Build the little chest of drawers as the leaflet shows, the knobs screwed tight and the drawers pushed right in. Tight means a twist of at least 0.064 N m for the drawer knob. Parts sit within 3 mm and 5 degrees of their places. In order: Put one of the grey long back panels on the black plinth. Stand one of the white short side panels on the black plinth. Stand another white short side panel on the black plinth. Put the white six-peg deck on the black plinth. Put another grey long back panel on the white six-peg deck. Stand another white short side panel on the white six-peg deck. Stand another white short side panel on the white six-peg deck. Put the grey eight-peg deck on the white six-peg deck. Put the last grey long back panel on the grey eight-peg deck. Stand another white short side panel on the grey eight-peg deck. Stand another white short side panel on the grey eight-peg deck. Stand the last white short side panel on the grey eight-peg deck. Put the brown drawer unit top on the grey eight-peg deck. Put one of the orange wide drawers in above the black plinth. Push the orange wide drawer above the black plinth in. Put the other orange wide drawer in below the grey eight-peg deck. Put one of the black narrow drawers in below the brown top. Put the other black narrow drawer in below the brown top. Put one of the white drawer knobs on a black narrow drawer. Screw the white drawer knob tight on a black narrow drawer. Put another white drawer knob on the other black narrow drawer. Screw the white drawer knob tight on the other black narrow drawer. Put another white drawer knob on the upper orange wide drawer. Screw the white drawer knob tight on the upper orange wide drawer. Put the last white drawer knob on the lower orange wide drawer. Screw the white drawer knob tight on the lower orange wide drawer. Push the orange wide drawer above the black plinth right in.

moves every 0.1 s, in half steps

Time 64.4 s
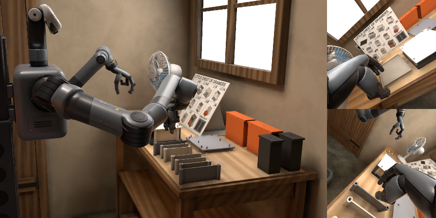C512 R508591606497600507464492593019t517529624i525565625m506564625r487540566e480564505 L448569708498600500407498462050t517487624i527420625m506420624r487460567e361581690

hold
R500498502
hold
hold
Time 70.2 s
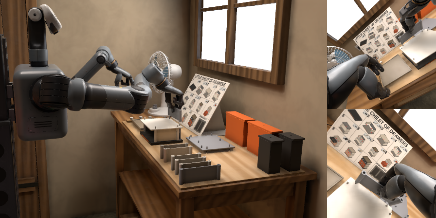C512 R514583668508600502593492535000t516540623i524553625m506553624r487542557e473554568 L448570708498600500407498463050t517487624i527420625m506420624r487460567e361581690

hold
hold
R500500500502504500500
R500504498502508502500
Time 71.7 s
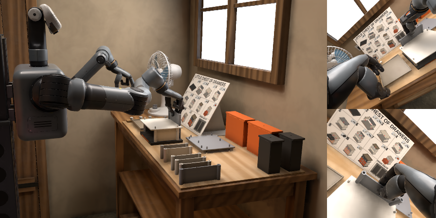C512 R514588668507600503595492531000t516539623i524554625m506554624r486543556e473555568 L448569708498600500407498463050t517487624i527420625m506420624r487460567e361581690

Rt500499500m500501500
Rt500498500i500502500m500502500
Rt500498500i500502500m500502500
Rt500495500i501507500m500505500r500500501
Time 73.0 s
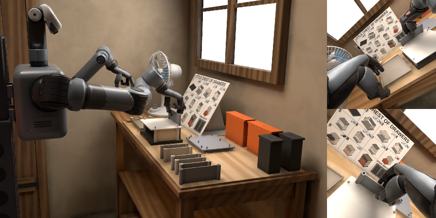C512 R514587668507600503595493531019t517529624i525565624m506564624r487540567e473555569 L448570708498600500407498463050t517487624i527420625m506420624r487460567e361581690

R499454494500498500500
R498452479500488500500
R500464461500476500500
R501482449500468500500
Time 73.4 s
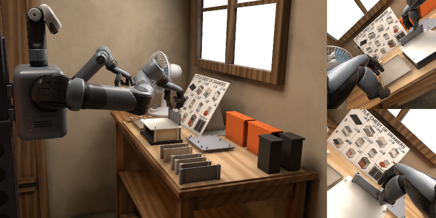C512 R514578662507600504590492542019t517529624i525565624m506564624r487540567e477553563 L448570708498600500407498463050t517487624i527420625m506420624r487460567e361581690

R500494443500464500500
R498500442500464500500
R498502442498464502500e523510421
R498500442498464502500
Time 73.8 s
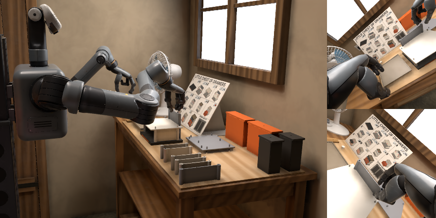C512 R514578650506600505575492565019t517529624i525565624m506564624r487540567e483557545 L448570708498600500407498463050t517487624i527420625m506420624r487460567e361581690

R498500442500464500500
R500502443502464500500
R500504443500462500500
R498506442500462500500
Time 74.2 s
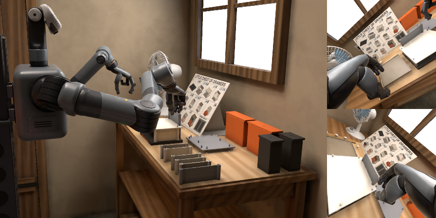C512 R513579638505600507554491584019t517529624i525565624m506564624r487540567e485560529 L448569708498600500407498463050t517487624i527420625m506420624r487460567e361581690

R498508442500464502500
R500510443500464502500
R500510443500464502500
R500512445500464502500
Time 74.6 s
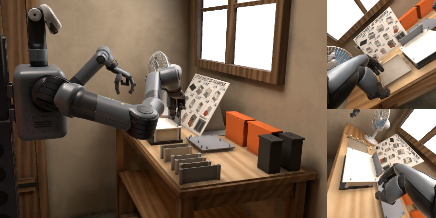C512 R513581625502600508530491595019t517529624i525565624m506564624r487540567e484561516 L448570708498600500407498463050t517487624i527420625m506420624r487460567e361581690

R500514445500464500500
R500516443498464500500
R500518443498464500500
R500518443500464502500
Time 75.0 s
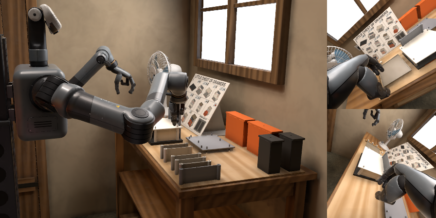C512 R512585613501600508503492600019t517529624i525565624m506564624r487540567e481561506 L448570708498600500407498463050t517487624i527420625m506420624r487460567e361581690

R498520442500464502500
R500520443498464500500
R500520445498464500500
R499520447500466502500
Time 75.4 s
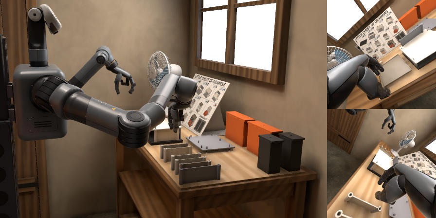C512 R512588602499600508479492597019t517529624i525565624m506564624r487540567e478562499 L448569708498600500407498463050t517487624i527420625m506420624r487460567e361581690

R500524453500470502500
R501532469498482500500
R501536486498492500500
R501522496
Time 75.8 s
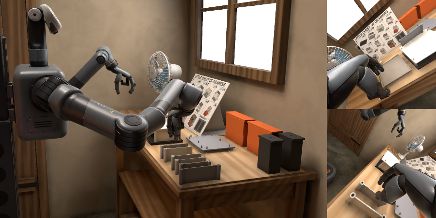C512 R512595595498600508465492593019t517529624i525565624m506564624r487540567e477564497 L448569708498600500407498463050t517487624i527420625m506420624r487460567e361581690

R500508500
hold
hold
R498512502500500502500
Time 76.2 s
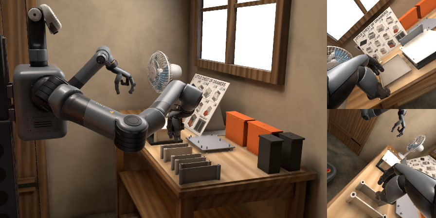C512 R512596595498600508465492593019t517529624i525565624m506564624r487540567e477565497 L448569708498600500407498463050t517487624i527420625m506420624r487460567e361581690

R498526502
R500536500
R500538500e497506497
R500536500
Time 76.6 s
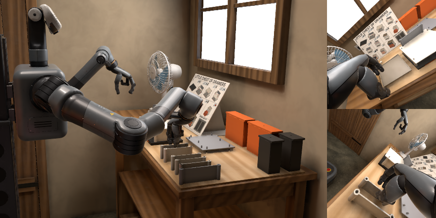C512 R512604595497600507465492593019t517529624i525565624m506564624r487540567e476567497 L448570708498600500407498463050t517487624i527420625m506420624r487460567e361581690

R500530498
R500520500
hold
hold
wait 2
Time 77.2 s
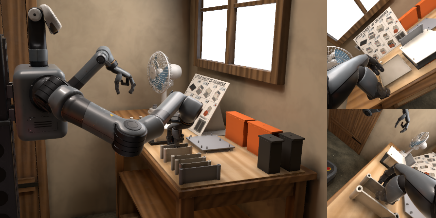C512 R512607595497600507465492593019t517529624i525565624m506564624r487540567e475568497 L448569708498600500407498463050t517487624i527420625m506420624r487460567e361581690

Rt500503500i500498500m500498500
Rt500505500i500496500m500496500
Rt500505500i500496500
Rt500505500i500496500m500496500
Rt500505500i500496500m500496500
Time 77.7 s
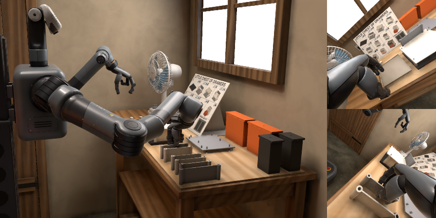C512 R512607595497600507465492593009t517534624i525561625m506560624r487540567e475568497 L448570708498600500407498463050t517487624i527420625m506420624r487460567e361581690

Rt500505500i500495500m500496500
Rt500505500i500495500m500496500
Rt500505500i500495500m500496500
Rt500500499i500499500m500496500
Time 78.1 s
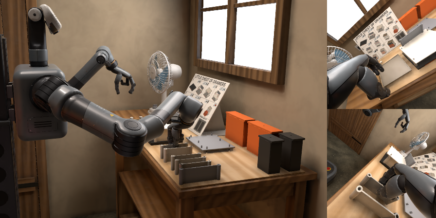C512 R512607595497600507465492593001t517539624i524556625m506556624r487540567e475568497 L448570708498600500407498463050t517487624i527420625m506420624r487460567e361581690

Rt500506498i500497499m500498499
Rt502516494i499493497m500495497r500500498
Rt503526489i499488495m500491495r500500497
R498496500t503526488i499487494m500490494r500500497
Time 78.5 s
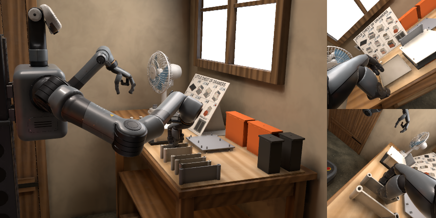C512 R512607595497600507465492593000t517540623i524555625m506554624r487540565e475568497 L448570708498600500407498463050t517487624i527420625m506420624r487460567e361581690

R498474500m500489494r500500497
R500446498r500500497
R502424498t504524489r500500497
R500410500r500500497
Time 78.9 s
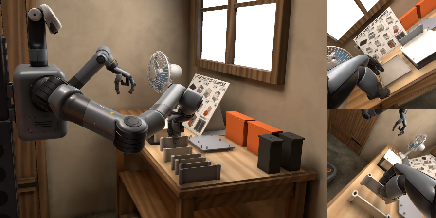C512 R512597595497600508465492593000t516541623i524555624m506554624r487540561e477565497 L448570708498600500407498463050t517487624i527420625m506420624r487460567e361581690

R500400500
R500398502r500501497
R497400516
R491406533500500500500
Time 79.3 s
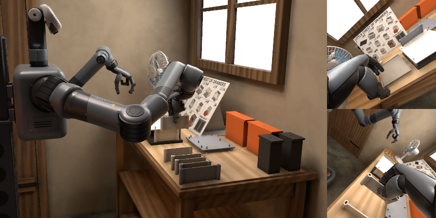C512 R512575596497600508465492593000t517541623i524555624m506554624r487541558e480557500 L448569708498600500407498463050t517487624i527420625m506420624r487460567e361581690

R485426558r500501499e524464548
R480450582
R475476595
R474492601
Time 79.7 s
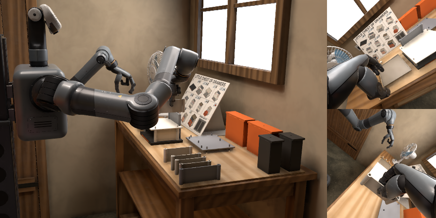C512 R508564610497600507465492593000t517541623i524555624m506554624r487542557e485551513 L448569708498600501407498463050t517487624i527420625m506420624r487460567e361581690

R476498601
R474500601
R474502601
R473502603
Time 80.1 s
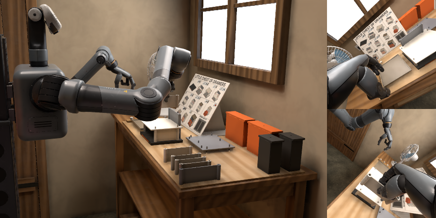C512 R502563635497600507465492593000t517541623i524555624m506554624r487542557e487549531 L448570708498600501407498463050t517487624i527420625m506420624r487460567e361581690

R473500603e491478586
R473500603e486474585
R476500601
R476500601
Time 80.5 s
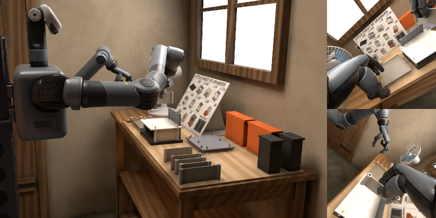C512 R496563657497600507465493593000t517541623i524555624m506554624r487542557e484544551 L448570708498600501407498463050t517487624i527420625m506420624r487460567e361581690

R473500603
R476504599
R479524587
R482548574
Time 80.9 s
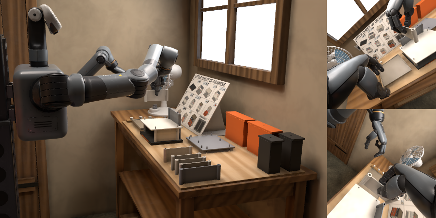C512 R491565678497600507465493593000t517541623i524555624m506554624r487542557e472539572 L448570708498600501407498463050t517487624i527420625m506420624r487460567e361581690

R491570543
R499578514
R506568499
R502548498
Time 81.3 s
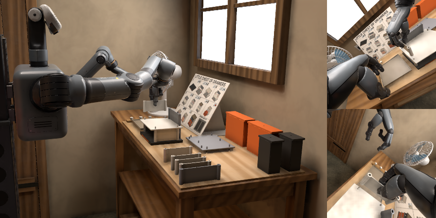C512 R490580683497600507465492593000t517541623i524555624m506554624r487542557e468544577 L448570708498600500407498463050t517487624i527420625m506420624r487460567e361581690

R500526500
hold
hold
hold
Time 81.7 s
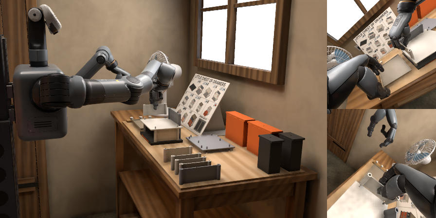C512 R490583683498600507465492593000t517541623i524555624m506554624r487542557e468546577 L448570708498600500407498463050t517487624i527420625m506420624r487460567e361581690

hold
hold
R500504498500498500500
R500508498502498500500
R500512498502498500500
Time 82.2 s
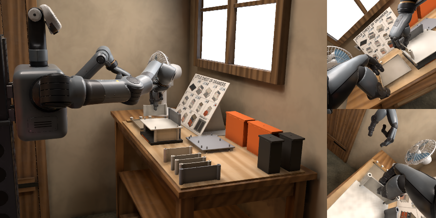C512 R490584683497600508464492593000t517541623i524555624m506554624r487542557e468547576 L448570708498600500407498463050t517487624i527420625m506420624r487460567e361581690

R500516498
R500520500t505524490i499486495r500501500e500502500
R500520500
R500512500
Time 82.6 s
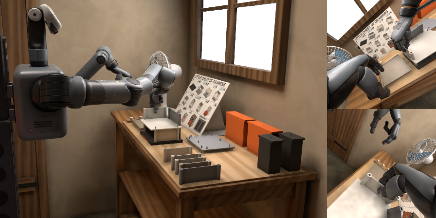C512 R490588683497600508464491593000t517541623i524555625m506554624r486543557e468548576 L448569708498600500407498463050t517487624i527420625m506420624r487460567e361581690

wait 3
Rt502513495i499493497m500494497
Rt500501500i500500501m500499500
R500504500t500499500i500501500m500501500
Rt500499500i500501500m500502500
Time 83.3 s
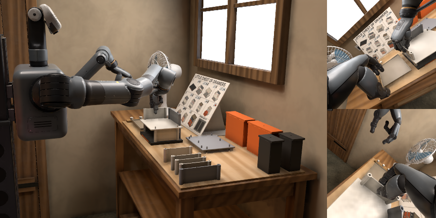C512 R490588683497600508464491593000t517539624i524556626m506555624r486543557e468548576 L448569708498600500407498463050t517487624i527420625m506420624r487460567e361581690

Rt500498499i500502499m500502499
Rt500498500i500503500m500503500
Rt500491499i501508499m500508500r500499504
Rt500491500r500499505
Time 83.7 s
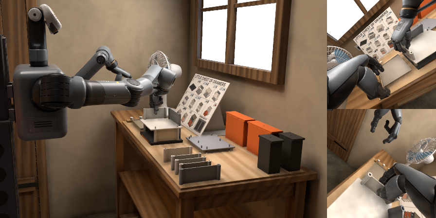C512 R490589683497600508464491593008t517535623i525560625m506560624r486543558e468548576 L448570708498600500407498463050t517487624i527420625m506420624r487460567e361581690

Rr500499505
Rr500499505
Rr500499504
Rr500499503
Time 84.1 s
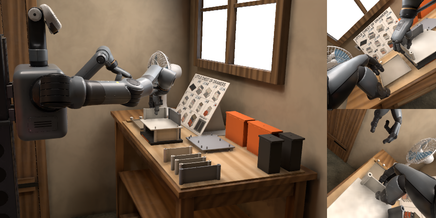C512 R490589683497600508464491593019t517529623i525565624m506564624r487541565e468548576 L448570708498600500407498463050t517487624i527420625m506420624r487460567e361581690

Rr500499502
R500498500
R500484498r500500501
R500460498
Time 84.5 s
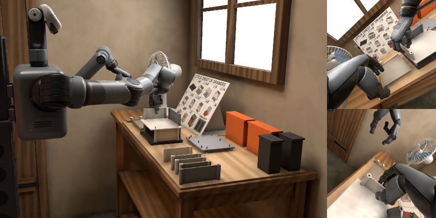C512 R490588683497600508464491593019t517529623i525565624m506564624r487540566e468548576 L448570708498600500407498463050t517487624i527420625m506420624r487460567e361581690

R504450480
R513458450
R524474419
R528488402e557522400
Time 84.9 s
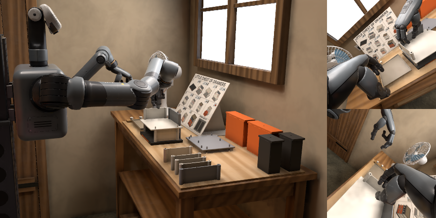C512 R493578671498600509464491593020t517529623i525565624m506564624r487540567e476548565 L448570708498600500407498463050t517487624i527420625m506420624r487460567e361581690

R527498393
R525502393
R525502393
R527502393498500502500
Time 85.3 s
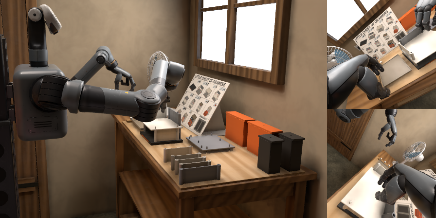C512 R499579648498600509464491593020t517529623i525565624m506564624r487540567e485554543 L448570708498600500407498463050t517487624i527420625m506420624r487460567e361581690

R527506393
R527510393e504512409
R527514393e497510409
R529518396e491512412
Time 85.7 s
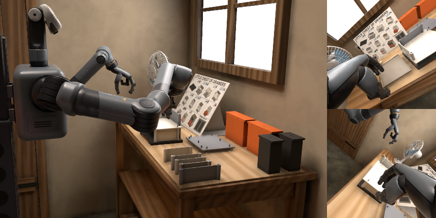C512 R504580628498600508464491593020t517529623i525565624m506564624r487540567e485557522 L448569708498600500407498463050t517487624i527420625m506420624r487460567e361581690

R529524396e484514415
R527526397498502502500e481510420
R527526397e476506421
R527526397e474502425
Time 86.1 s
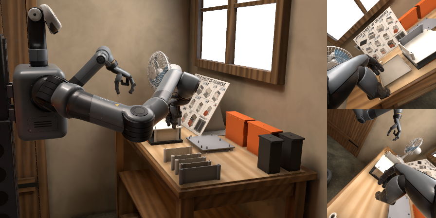C512 R511586603498600508465492593020t517529623i525565624m506564624r487540567e481559504 L448570708498600500407498463050t517487624i527420625m506420624r487460567e361581690

R526526399
R526528408
R519530431
R510536463
